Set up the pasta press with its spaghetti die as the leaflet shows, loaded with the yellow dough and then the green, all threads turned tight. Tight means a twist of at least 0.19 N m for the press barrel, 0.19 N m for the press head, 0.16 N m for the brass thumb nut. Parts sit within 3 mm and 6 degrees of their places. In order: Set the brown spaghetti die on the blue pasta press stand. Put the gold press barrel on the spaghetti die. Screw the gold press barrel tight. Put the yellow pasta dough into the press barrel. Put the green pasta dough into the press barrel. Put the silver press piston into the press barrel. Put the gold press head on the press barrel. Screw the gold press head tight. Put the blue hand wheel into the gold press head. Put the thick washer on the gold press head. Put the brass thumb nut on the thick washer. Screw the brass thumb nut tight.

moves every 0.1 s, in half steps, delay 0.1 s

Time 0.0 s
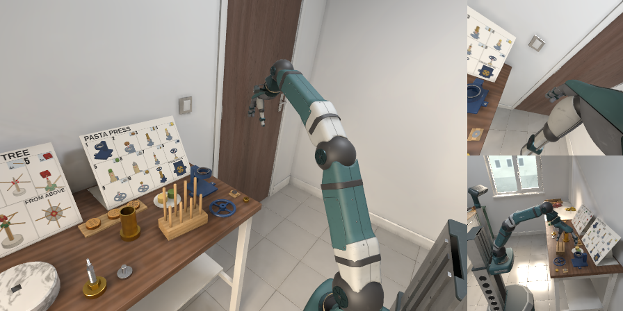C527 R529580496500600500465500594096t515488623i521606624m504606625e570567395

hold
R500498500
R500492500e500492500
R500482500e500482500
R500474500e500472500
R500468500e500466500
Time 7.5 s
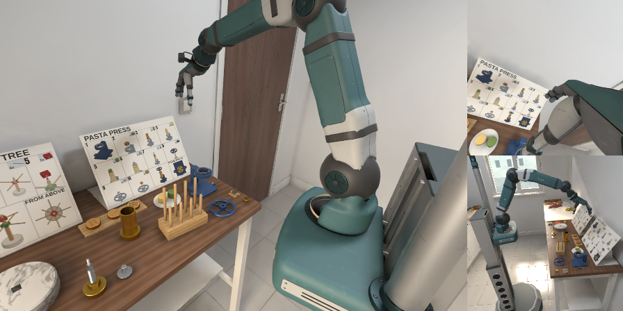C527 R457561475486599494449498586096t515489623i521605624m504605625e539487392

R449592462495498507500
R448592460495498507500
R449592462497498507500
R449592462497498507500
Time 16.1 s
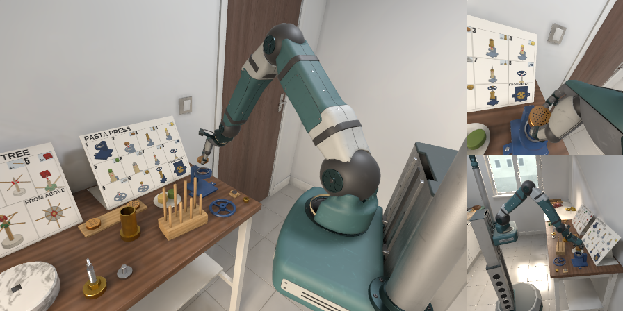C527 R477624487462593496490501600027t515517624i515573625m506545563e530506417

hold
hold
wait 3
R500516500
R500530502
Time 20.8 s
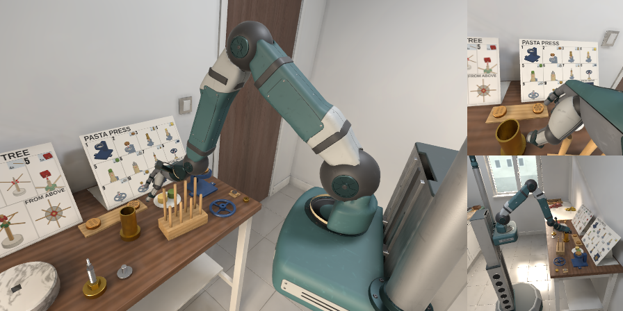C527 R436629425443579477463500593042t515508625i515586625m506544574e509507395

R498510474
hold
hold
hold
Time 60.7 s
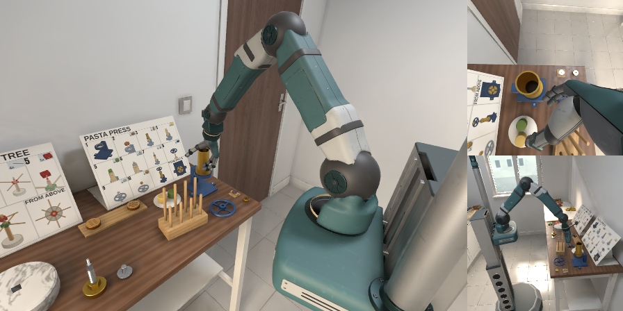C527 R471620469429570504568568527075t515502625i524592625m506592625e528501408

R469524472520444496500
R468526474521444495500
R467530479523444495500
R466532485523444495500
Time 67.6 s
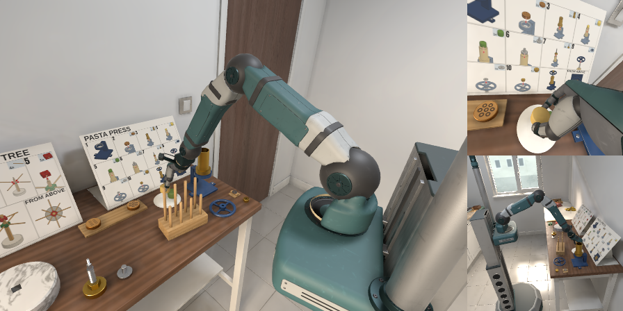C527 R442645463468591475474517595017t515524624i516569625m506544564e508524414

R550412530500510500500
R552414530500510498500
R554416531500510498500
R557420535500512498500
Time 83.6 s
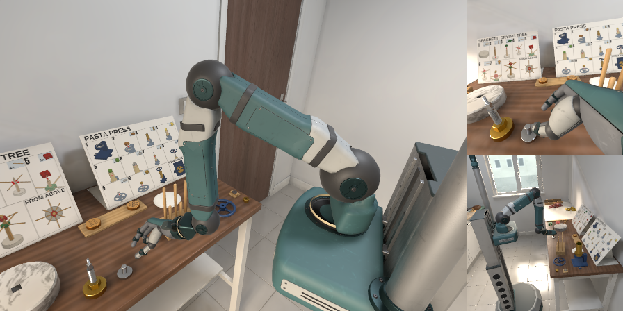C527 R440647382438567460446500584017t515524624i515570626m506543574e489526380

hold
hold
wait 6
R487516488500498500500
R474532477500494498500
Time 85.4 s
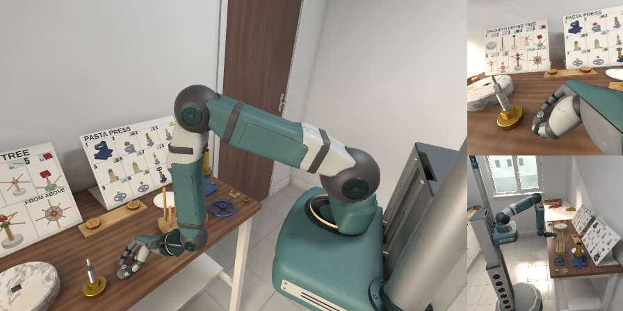C527 R433659375440567456441501581017t515524624i515570626m506543574e484538376

Rt500505500i500494500
hold
Ri500494500
Rt500504500i500494500
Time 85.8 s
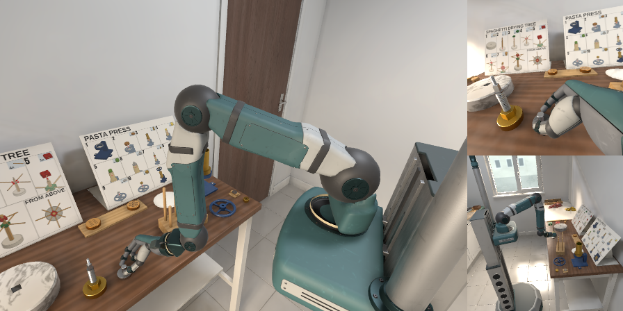C527 R433659375440567456441501581011t515528624i515565626m506543574e484538376

Rt500504500i500494500
Rt500504500i501493500
Rt500504500i501493500
Rt500499500
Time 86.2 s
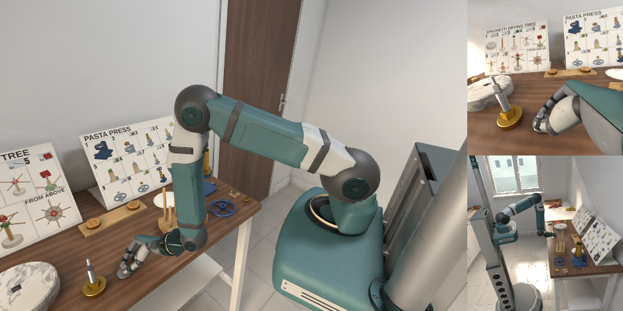C527 R433659375440567456441501581004t515532624i516558626m506543574e484538376

Rt500504499i500495498m500500499
Rt500508497i501492496m500500497
Rt501512496i502490495
Rm500500497
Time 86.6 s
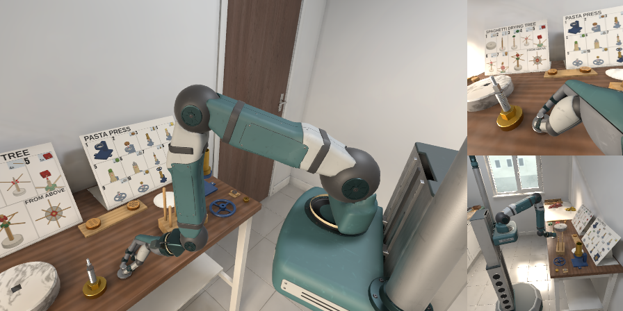C527 R433659375440567456441501581003t515532624i516556625m506544572e484538376

Rt501511497i502490497m500500497
Rm500500497
Rt501509498i501491497m500500497
R500496500t501504499i500495498m500500497
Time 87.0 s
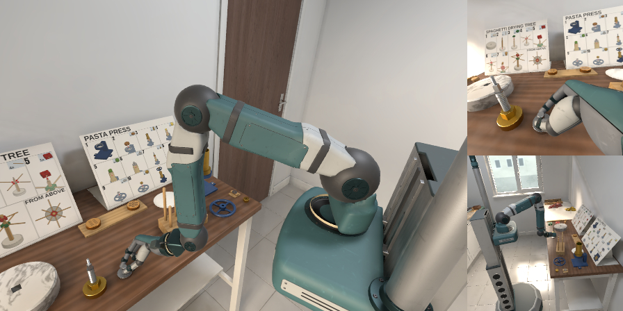C527 R433659375440567456441501581002t515533624i517557626m506544569e484538376

R500478502m500500497
R500456510500502500500
R502438530500506500500i501495499
R503428551500512500500t501506499m500500501
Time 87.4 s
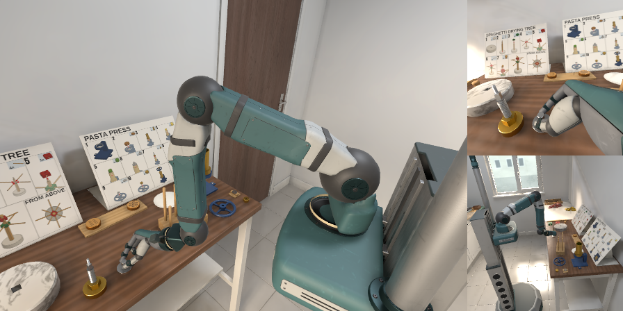C527 R433653377439567457442500582003t515532624i516557625m506544566e486533376

R504422567500514500500t501507498i501494498m500501500
R504422577500516500500t501508498i501492497m500501499
R506424583500518500500t501509498i501491497m500501498
R506426585500518500500m500500498
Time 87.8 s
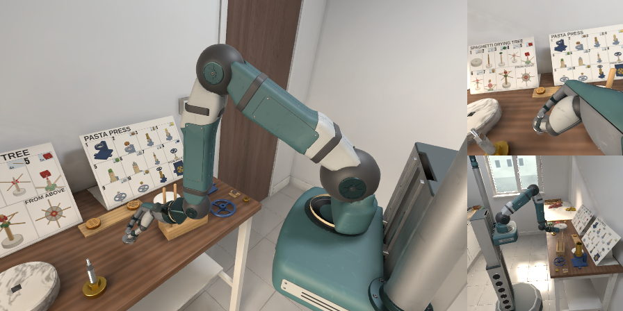C527 R433637391435567464451500587003t515533624i516557625m506545565e494518382

R509428588500518500500t502511497i502490497m500500498
R514432591500518500500
R519438594502518500500t501510497
R521442598502520500500
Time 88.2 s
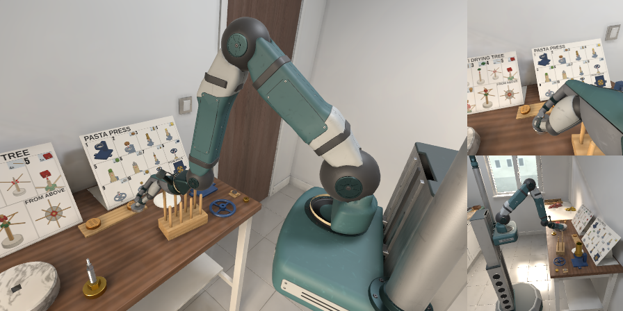C527 R435622410431567473464500593003t516533624i517557626m507545563e506506387

R525448597500520500500
R532452598500520500500
R538458600502522500500
R545462601502522500500
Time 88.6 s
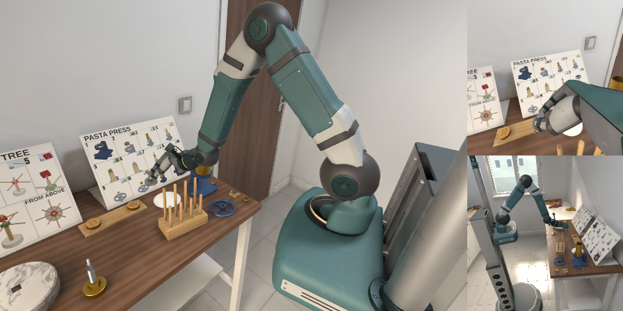C527 R441611430428567483477500597003t515533624i517557626m507545563e517499392

R550468600502522500500
R558474596500522498500
R564478595500522498500
R566482594500522500500
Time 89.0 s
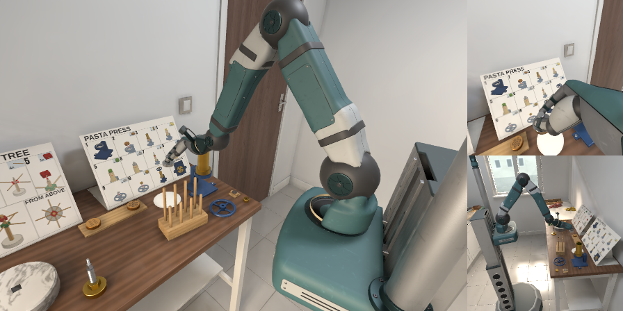C527 R451605451426568494493500600003t515533624i517557626m507545563e525495396

R568486594500522500500
R568486594500522500500
R569488591500522500500
R569490591502522502500
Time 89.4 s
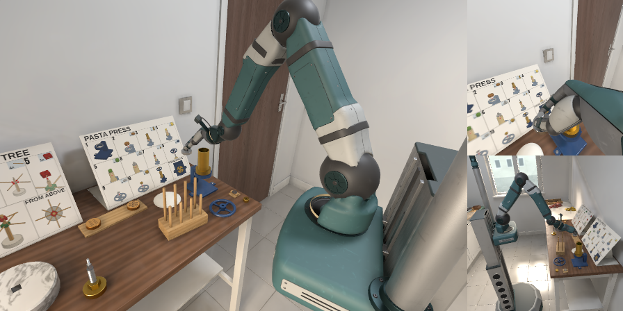C527 R465602470427568506509501600003t515533624i517557626m507545563e532494401

R563496582502520502500
R554504570500516500500
R536516543500510500500
R519524520t502510497
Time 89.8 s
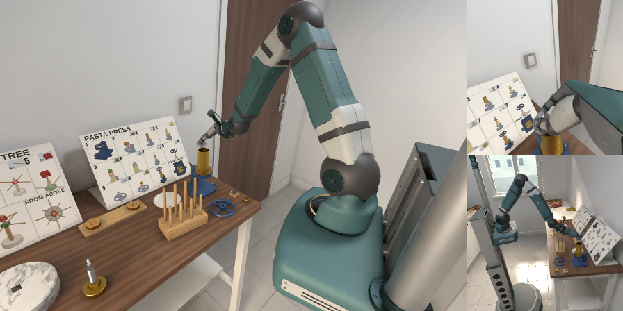C527 R476602486427567516521501598002t515533624i517557626m507545563e536495407

R508518507
hold
R502500500500500500500
hold
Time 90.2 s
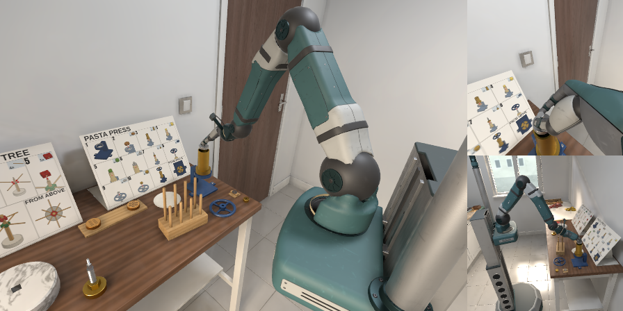C527 R477605487428567517523500597002t516533624i517557626m507545563e536498410

R500498500
hold
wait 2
R500510502
R500520502
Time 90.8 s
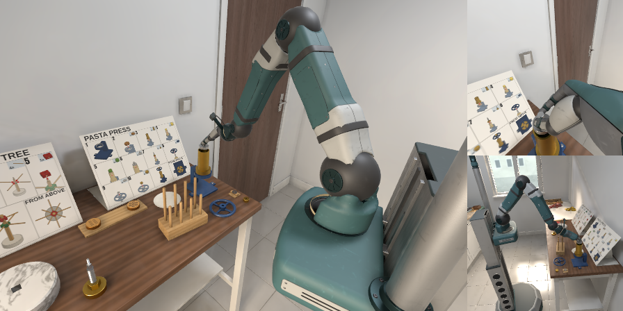C527 R477605487428567517523500597002t516533624i517557626m507545563e536498410

R500522502
R502518500
R502516500
R502518500
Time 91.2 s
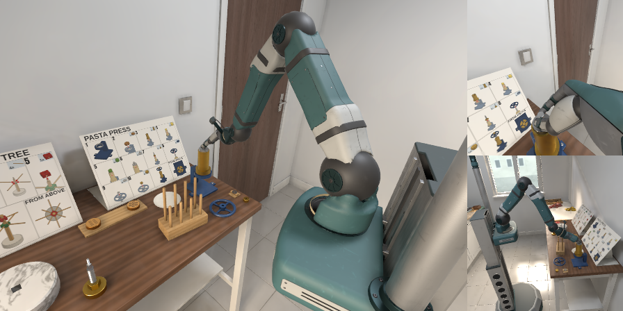C527 R477609488428567517523500597002t516533624i517557626m507545563e534500412

R500512500
hold
hold
hold
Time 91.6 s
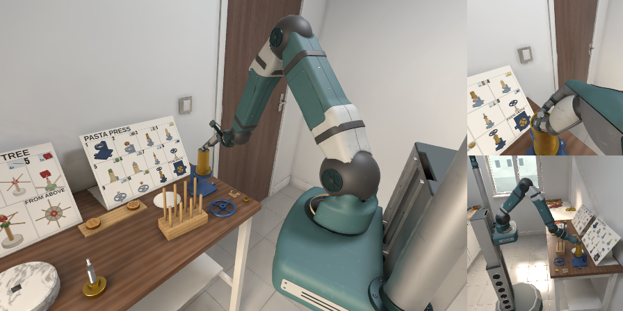C527 R478612488428567517523500597002t516533624i517557626m507545563e533502414

R500500500t501505498i500495498
Rt499500500i500499500
Rt500498500i500502500
Rt500496500i500504500
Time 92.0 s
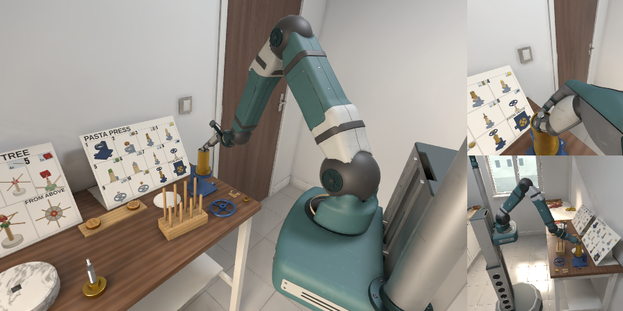C527 R478612487428567517523500597004t515532624i516557626m507545563e533502414

Rt501493500i500510499m500500502
Rt500496500i499509500m500501504
Rm500500505
Ri499501500m500497505
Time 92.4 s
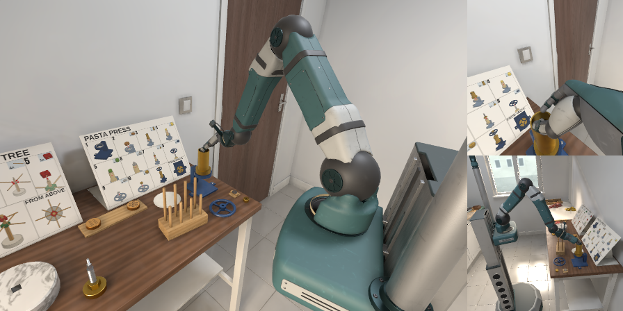C527 R478612487428567517523500597013t516527624i516565625m507545565e533502414

Rm500498505
Rm500500505
hold
Rm500500502
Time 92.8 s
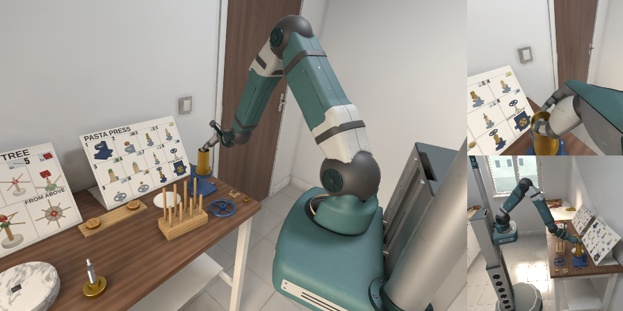C527 R478612487428567517523500597013t515527624i515567625m507543572e533502414

Rm500500501
R499490496t500496500i500505500
R496470491500498500500
R485464468500494500500
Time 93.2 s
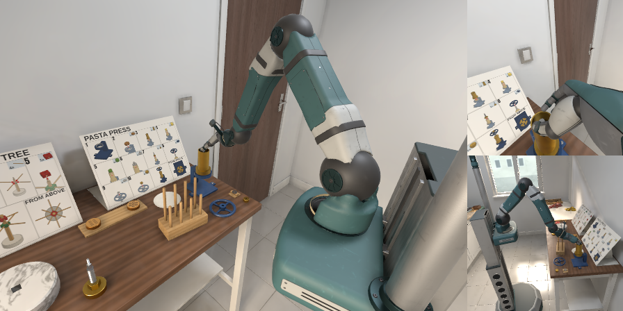C527 R477610487428567516522500597016t515525624i515569625m507544574e534501413

R469476435500488500500i500501500
R458494411502482500500t500499500
R452504404502480500500
R450510402500480500500
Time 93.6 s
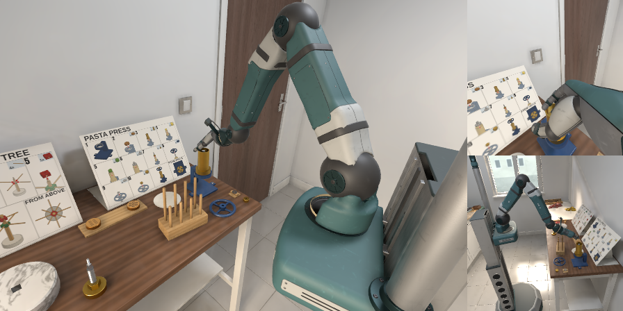C527 R471606473427567510513499599020t515523624i515571625m507544574e533496406

R449510399500478500500
R449510399500478500500
R449512399498478502500
R451514398498478502500
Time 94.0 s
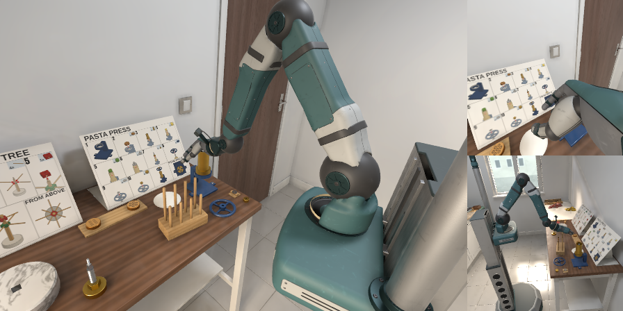C527 R461608452426567499498499600020t515522624i515571625m507544574e529495400

R451514398498478502500
R451516396500476500500
R453522396500476500500
R453526398500476500500
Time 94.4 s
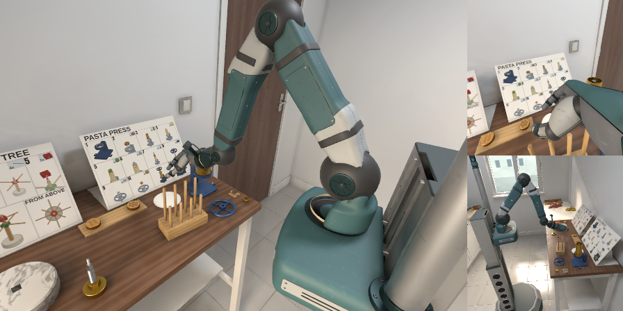C527 R452612431427567487482499598020t515522624i515571625m507544574e522496394

R455530399498476500500
R457532399500476500500
R458534401500476500500
R458538403500476500500
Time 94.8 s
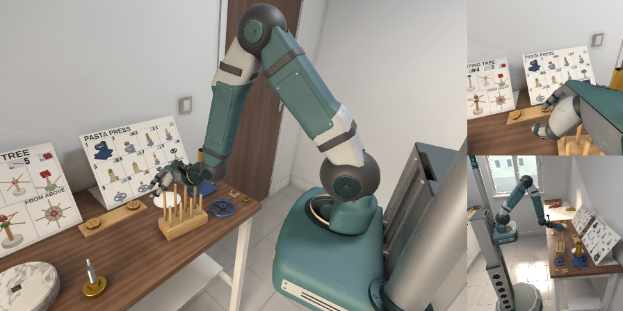C527 R443618410430567475465499594020t515522624i515571625m507544574e513500389

R456540403498476500500
R458544403498478498500
R459546405498478500500
R462544408500480500500
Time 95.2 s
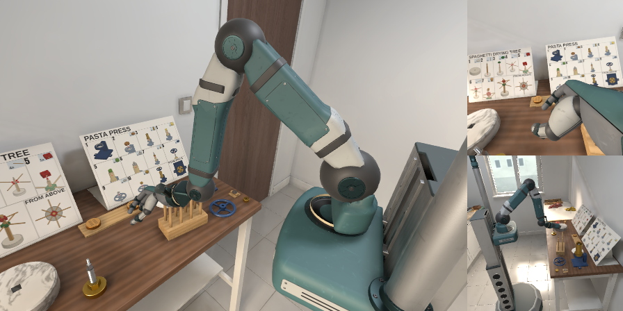C527 R435627390436567464451500587020t515522624i515571625m507544574e503507382

R463542416500480500500
R471534431498484500500
R478526447498490500500
R486516466498494500500
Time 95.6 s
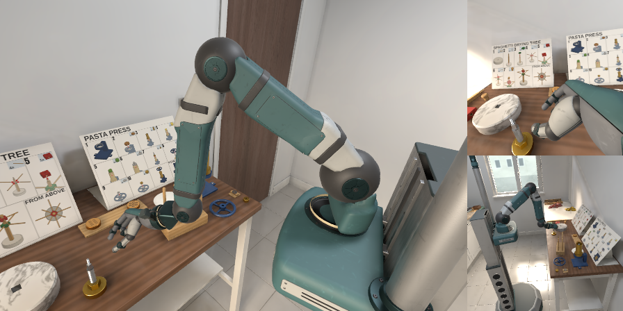C527 R428635374441567456440500580020t515522624i515571625m507544574e495515374

R494508483500496500500
hold
hold
hold
hold
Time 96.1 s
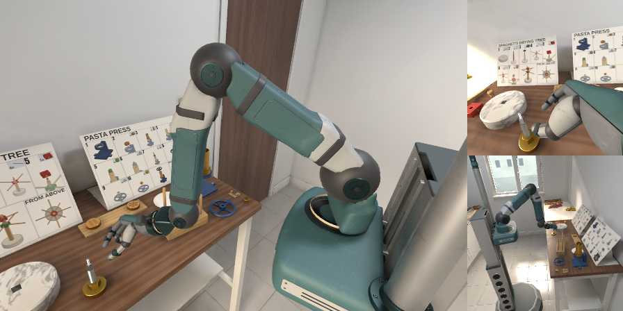C527 R427637371442567454438500579020t515522624i515571625m507544574e493518372

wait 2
R490508490500498500500
R477518478500496500500
R472524473500494500500
R474526475500494500500
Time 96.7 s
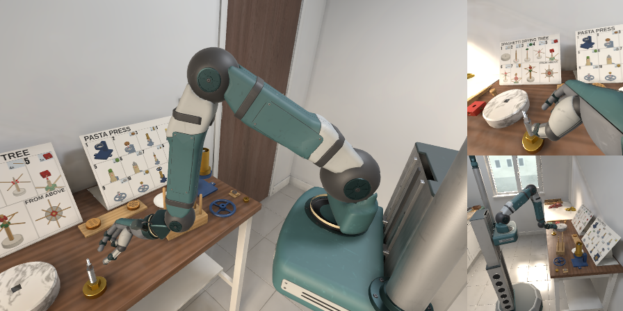C527 R424639368443567453436500577020t515522624i515571625m507544574e492519371

R479524478500496500500
R484524483500496500500
R485522487
R488518490500498500500
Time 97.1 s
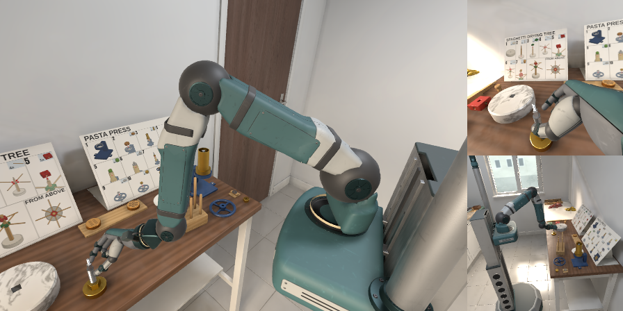C527 R419645364444567451434500575020t515522624i515571625m507544574e488525368

R494510493
hold
R500500500
hold
hold
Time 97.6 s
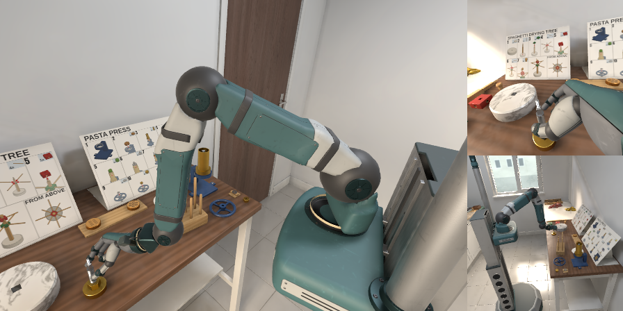C527 R418646362445567450433500575020t515522624i515571625m507544574e487528367

hold
Rt500505500i500495500
hold
Ri500495500
Rt500504500i500495500
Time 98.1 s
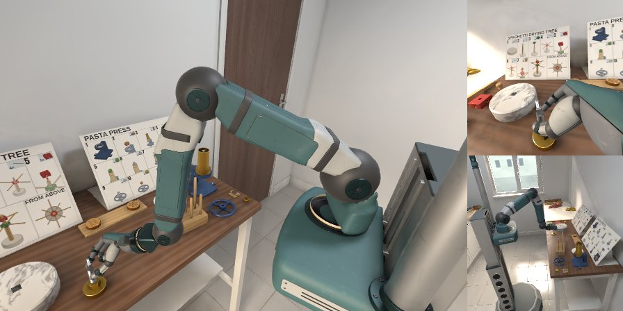C527 R418646363445567450433500575014t515526624i515567626m507544574e487528368

Ri500495500
Rt500504500i500494500
Rt500504500i501494500
Rt500504500i501494500
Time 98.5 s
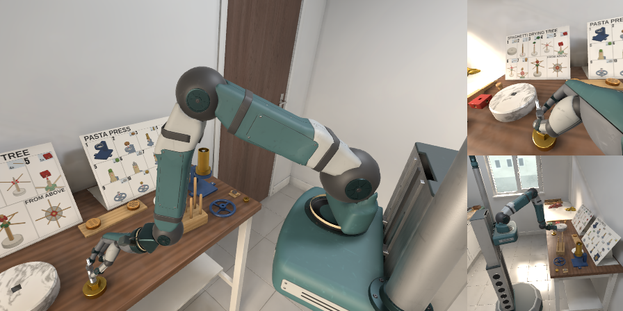C527 R418646362445567450433500575007t515530624i515561626m507544574e487528368

Rt500501500
Rt500506498i501492497
Rt501514495i502485494m500500497
Rt502520493i504480491
Rm500500497
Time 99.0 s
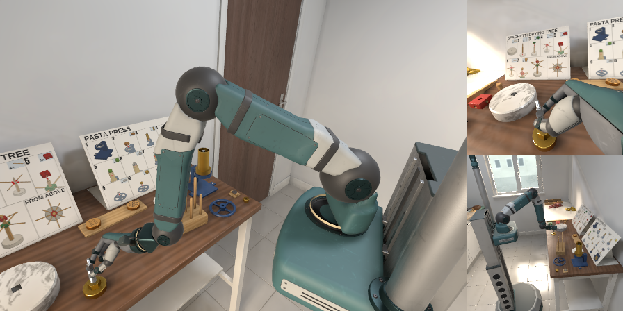C527 R418646363445567450433500575003t515533624i516558625m507544572e487528368

Rt502520493i502480491m500500497
Ri497480491m500500497
Ri494480491m500500497
hold
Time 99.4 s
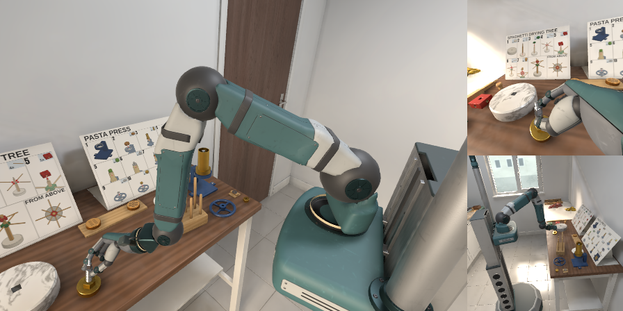C527 R418646362445567450433500575000t516535623i529555625m507544568e487528367

Rt505517494i493479490m500500497
R502502502t509517494i500479490m500500497
R505486503
R506466511500502498500t509518494i501479491m500501498
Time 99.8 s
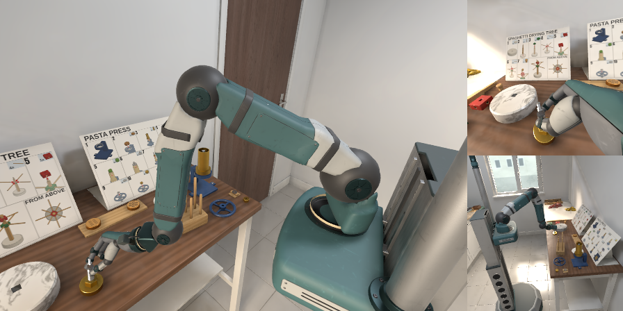C527 R418645363445567450433500575002t513534624i516558625m507544565e487527368

R510446535500506500500t507520493i504481493m500501498
R515444560500512500500
R521444579500516500500t502521492i503481492
R524446591500518500500t501520493i499479491
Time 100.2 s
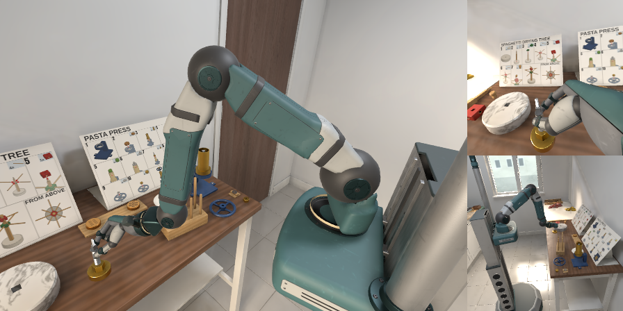C527 R420636372442567454438500579003t518533624i522557626m507545563e492519371

R527448594500520500500
R527452596500520500500t504520493
R527452594500520500500i503481492
R527452594500520500500
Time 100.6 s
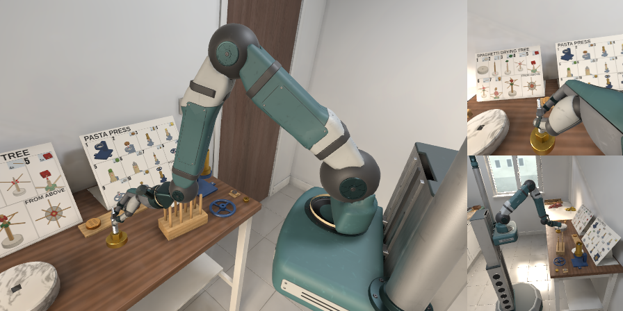C527 R425625391436567463450500587003t517533624i516557626m507545563e500509379

R529452596500520500500
R530450598502520502500i500479491
R531450596502520502500
R535452595502520500500t505520493i501480491
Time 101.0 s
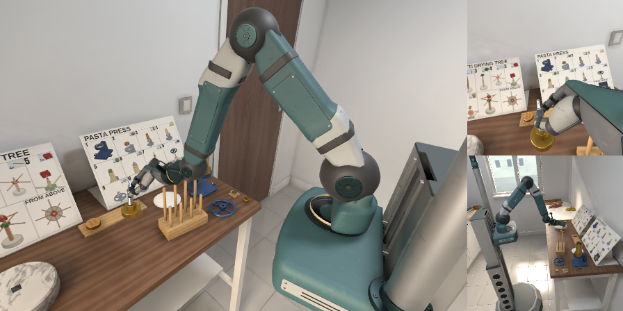C527 R431615411431567473463500593003t517533624i515557626m507545563e509502386

R539452594500520500500i504482492
R541454593500520500500
R546454590500520500500
R550454589502520500500t502520492i501480491
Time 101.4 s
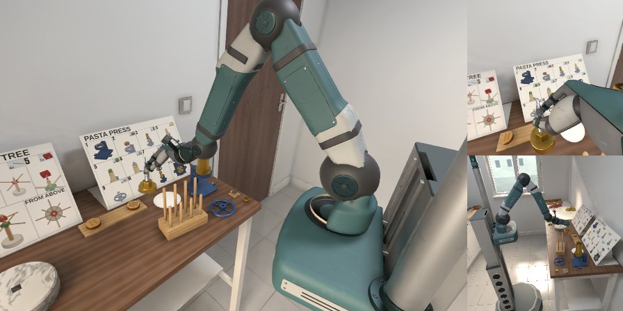C527 R438606430428567483476500597003t518533624i520557626m507545563e519496390

R554454588502520500500
R558456588500520498500
R560460587500522498500t505520493i498479490
R562464587500522500500
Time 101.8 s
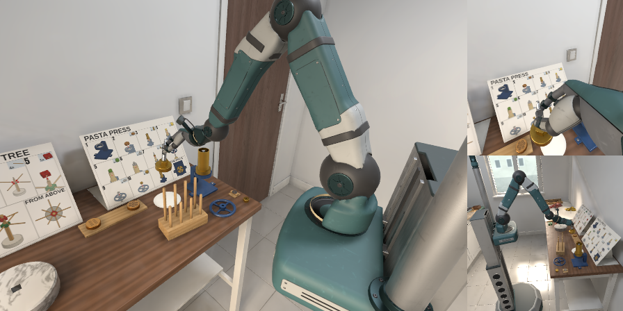C527 R449597449427568493491500600002t517533624i522557626m507545563e529491392

R564470586500522500500
R566472588500522500500i503482493
R566478588500522500500
R566482586500520500500
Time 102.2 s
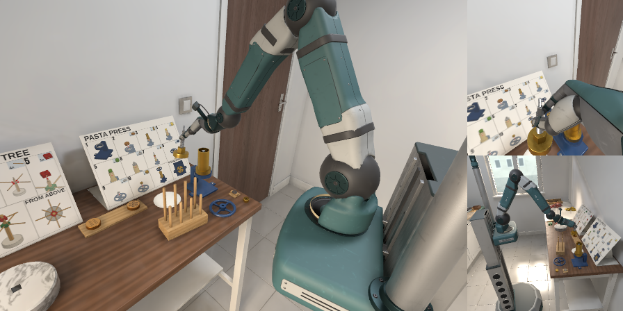C527 R462591467426567505506500600003t520533624i516557625m507545563e536489394

R562486579500518500500
R557488572502518502500t501520493i504481492
R547490557502514502500
R534492542500510500500
